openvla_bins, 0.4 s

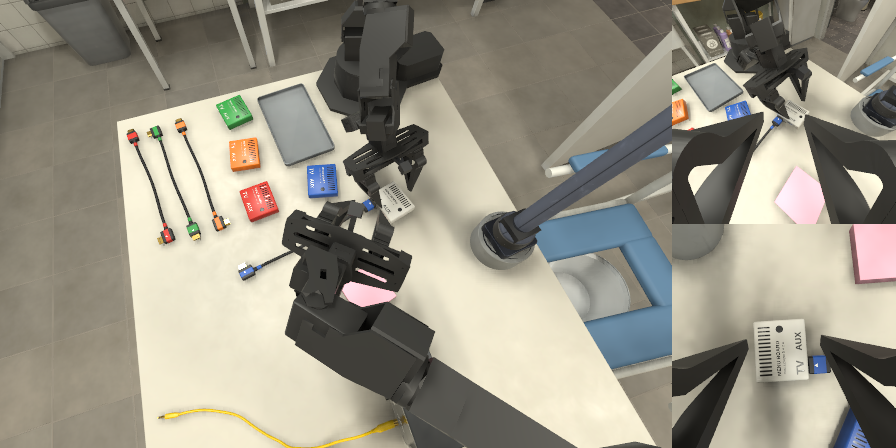R 108 -58 643, 23 70 68, -85 48 -21, 66. L 39 -14 477, 30 -47 83, 92 37 -13, 37. Camera 623, -1 -39 -92

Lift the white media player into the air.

135 137 140 129 130 123 255 128 128 128 128 128 128 143
